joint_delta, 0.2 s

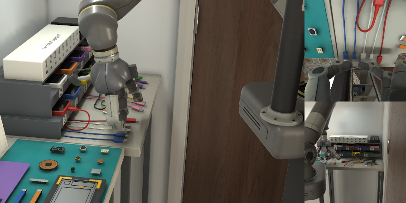R joints -49 39 43 102 -50 75 98, 145 480 886, -1 -22 -98, 96 -26 5, 14, tips 0 -20 158, 30 122 160, 0 18 160, -30 122 159. Torso joints 708. Base. Camera -944 607 1415, 90 -17 -39, -17 -99 4

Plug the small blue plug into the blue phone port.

R484525486466489508494501t500500500i500504496m500500500r500503497 B500500500
